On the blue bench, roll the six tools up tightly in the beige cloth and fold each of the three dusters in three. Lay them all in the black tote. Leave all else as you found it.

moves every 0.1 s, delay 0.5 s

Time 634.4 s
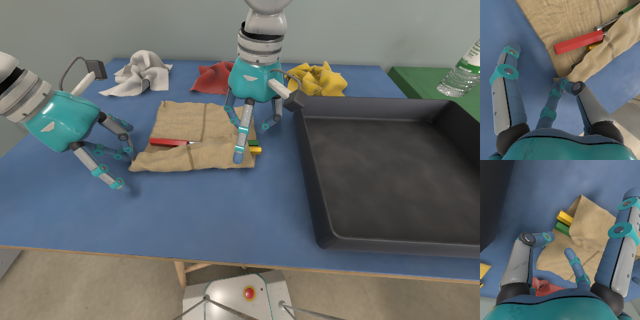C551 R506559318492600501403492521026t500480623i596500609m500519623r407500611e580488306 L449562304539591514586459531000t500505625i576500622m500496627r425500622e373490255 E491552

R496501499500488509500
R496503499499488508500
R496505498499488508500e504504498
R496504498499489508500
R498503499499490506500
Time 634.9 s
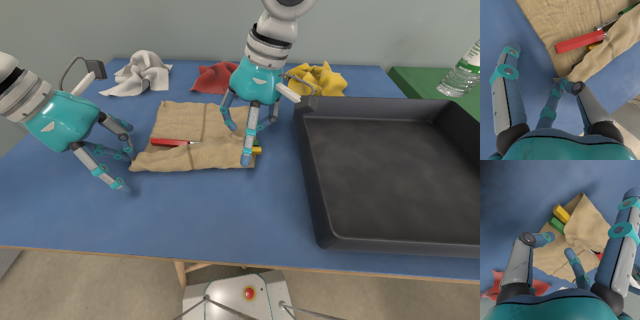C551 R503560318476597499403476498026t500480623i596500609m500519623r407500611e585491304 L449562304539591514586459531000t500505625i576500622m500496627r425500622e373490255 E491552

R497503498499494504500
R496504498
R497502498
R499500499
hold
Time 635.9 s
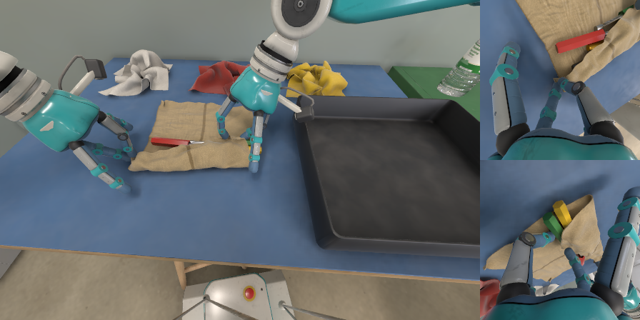C551 R500564317461591488412459474026t500480623i596500609m500519623r407500611e587495303 L449561304539591514586459531000t500505625i576500622m500496627r425500622e373490255 E491552

Rt500505500m500494500r497500497
Rt500505500m500494500
Rt500506499m500493499
R500499499t500506500m500493499
Rt500506500m500493499
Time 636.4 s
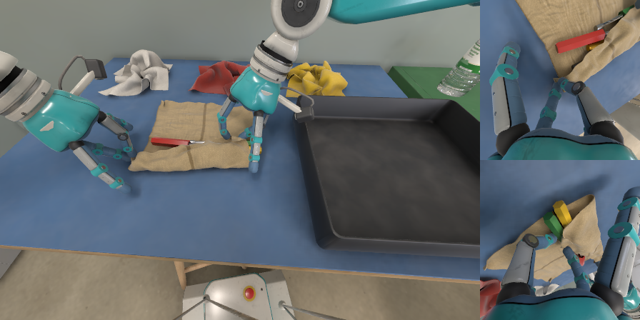C551 R500564317461591488412459475016t500485623i596500609m500515624r407500611e587495303 L449562304539591514586459531000t500505625i576500622m500496627r425500622e373490255 E491552

Rt500505500m500493502
Rt500506499m500492501
Rm500494497
Rt500508495m500484492r497500498
Rt500512492i497500503m500476487r501500500
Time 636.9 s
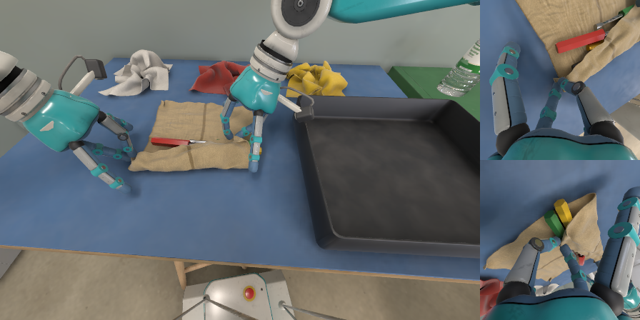C551 R500563317461591488412459475001t500493623i596500609m500508624r407500612e587495303 L449562304539591514586459531000t500505625i576500622m500496627r425500622e373490255 E491552

Rt500509495i495500505m500482492r504500503
R500498499t500507496m500484493r505500504
Ri494500505r505500504
R499498499i495500504r506500504
R499497499
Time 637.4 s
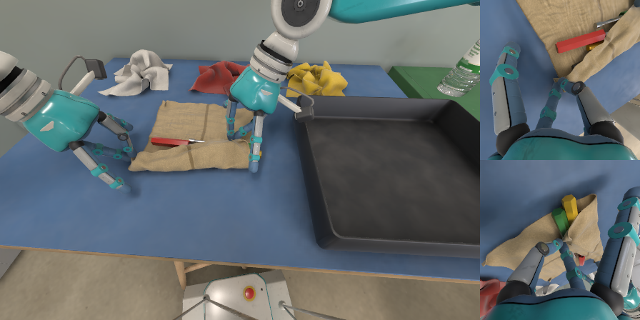C551 R497564319461591488413459473000t500497623i596500609m500505627r407500611e584495306 L446562306538591514586459532000t500505625i576500622m500496627r425500622e371491256 E491552

R500497499r504500503
Rr505500503
R500498498r503500502
R500498498r501500500
Rr501500500
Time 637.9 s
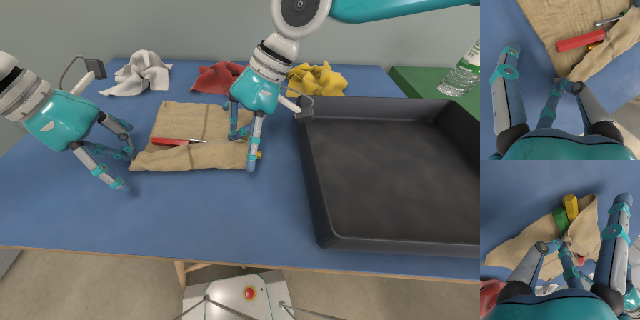C551 R499564317461591488412459475000t500496624i588500616m500504627r414500616e586495303 L449561304539591514586459531000t500505625i576500622m500496627r425500622e373490255 E491552

hold
Rr503500501
Rr503500502
hold
Rr502500501
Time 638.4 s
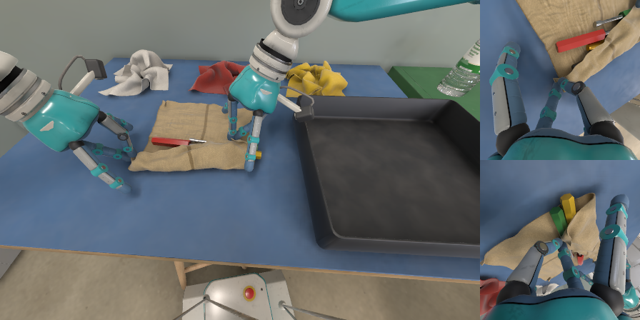C551 R499563316461591488412459475000t500496624i587500616m500503627r418500619e587494303 L449562304539591514586459531000t500505625i576500622m500496627r425500622e373490255 E491552

Rr501500500
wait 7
R501496498
R501494497
R502492497
R503492497
R502493497
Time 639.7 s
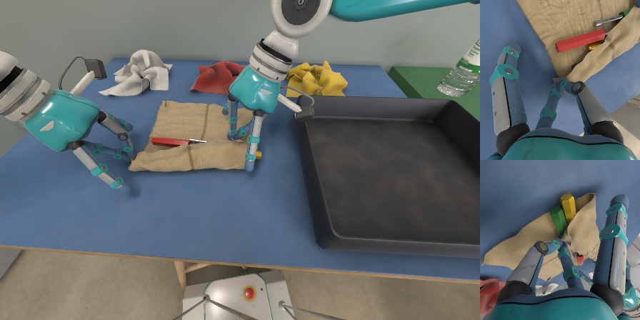C551 R499563316461591488412459475000t500496624i587500616m500503627r422500621e587494303 L449562304539591514586459531000t500505625i576500622m500496627r425500622e373490255 E491552

R501494497t500510494i499500501m500483491r501500501
Rt500512493m500480489r502500501
Rt500513492i498500501m500478488
Rt500502499i501500499m500498499r499500499
Ri505500496m500500497r490500495
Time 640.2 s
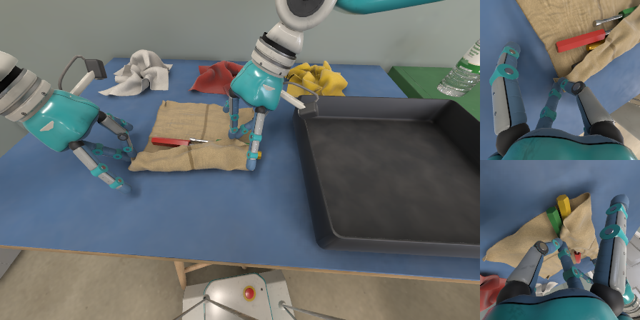C551 R500560315461591488412459475000t500496624i587500616m500504627r422500621e588493303 L449562304539591514586459531000t500505625i576500622m500496627r425500622e373490255 E491552

Rr486500492
Ri506500495m500498495r486500491
Rt500502498i505500496m500496495r491500493
Rt500502499i504500497m500494496
Rt500502499m500493496
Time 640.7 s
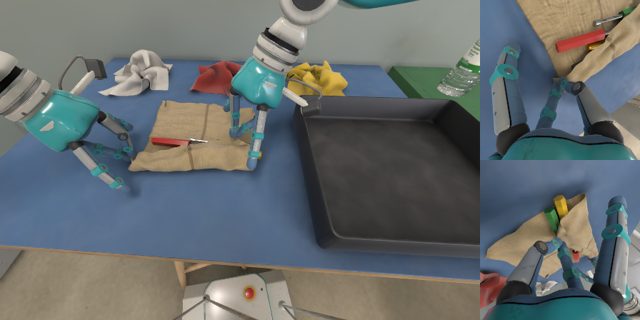C551 R500559315461591488412459475000t500495624i586500616m500504627r421500620e589493303 L449562304539591514586459531000t500505625i576500622m500496627r425500622e373490255 E491552

Rt500503498i499500501m500491495r501500501
Ri497500503m500492496r503500502
Rt500502499r504500503
Rt500502499i497500502r504500503
Rt500500499i499500501m500494496r501500501
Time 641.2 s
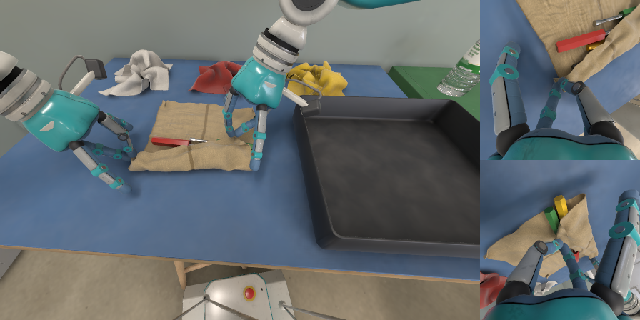C551 R500559315461591488412459475000t500498623i593500611m500507625r407500611e589493303 L449562304539591514586459531000t500505625i576500622m500496627r425500622e373490255 E491552

Rt500492500i502500498m500502498r498500498
Rt500483501i505500495m500512499r494500495
Rt500482501m500515499r493500495
Ri503500498r496500497
Rt500495500r497500498
Ri503500497
Ri504500497m500501500
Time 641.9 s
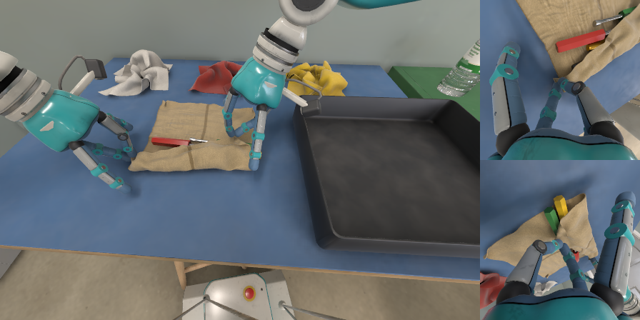C551 R500559315461591488412459475000t500494622i591500613m500507623r410500613e589493303 L449562304539591514586459531000t500505625i576500622m500496627r425500622e373490255 E491552

Rt500501500
Rm500499500
hold
hold
hold
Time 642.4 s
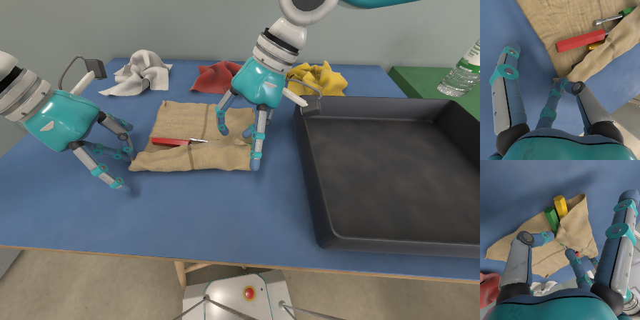C551 R500559315461591488412459475030t500478623i593500611m500521623r403500608e589493303 L449562304539591514586459531000t500505625i576500622m500496627r425500622e373490255 E491552

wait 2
R503498496501502500500
R505497492501504500500
R508497488500507500500
R509497485500510499500
R509497484500511499500
R510499485500511500500
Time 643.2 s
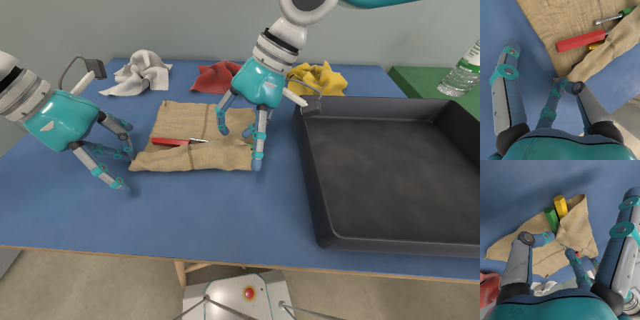C551 R501559314460591489412459475028t500479623i596500609m500521623r403500608e589492303 L449562304539591514586459531000t500505625i576500622m500496627r425500622e373490255 E491552

R509503485500510500500
R507507486500509500500
R504510490500507500500
R502510494500504500500
R498507497
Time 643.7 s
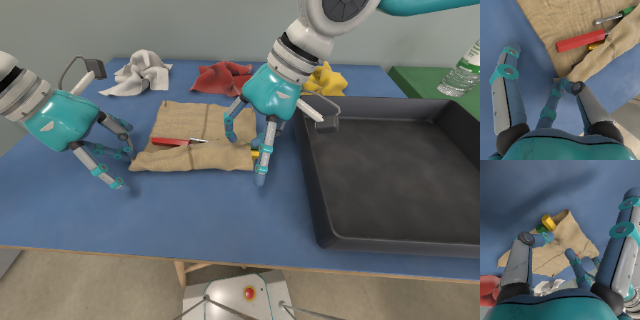C551 R505558307459591496409459491028t500479623i596500609m500521623r403500608e596493300 L449562304539591514586459531000t500505625i576500622m500496627r425500622e373490255 E491552

R495503499
R496500500
hold
hold
hold
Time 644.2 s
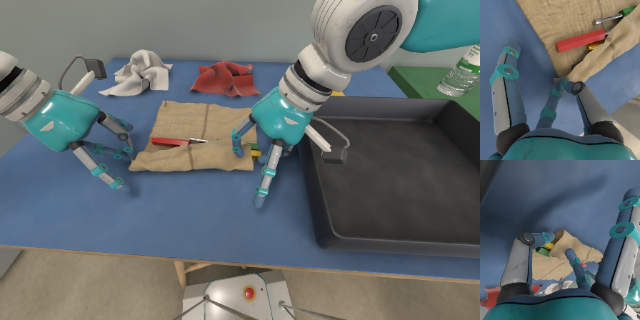C551 R507564302459591500409459501028t500479623i596500609m500521623r403500608e598498297 L449561304539591514586459531000t500505625i576500622m500496627r425500622e373490255 E491552

R499498499
R498498499
R497498499
R497498500
R497499500
R498499499
hold
